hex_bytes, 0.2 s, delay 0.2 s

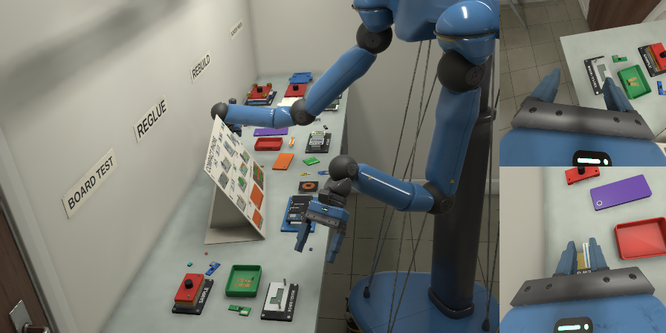R -163 863 1961, 15 71 69, 98 0 -21, 26. L 68 796 1024, -43 71 -56, -79 0 61, 80. Base. Camera 937, -6 46 88, 99 12 0

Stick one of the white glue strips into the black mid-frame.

7C58158A37EB7FE813BA680080080080080080025C800800800
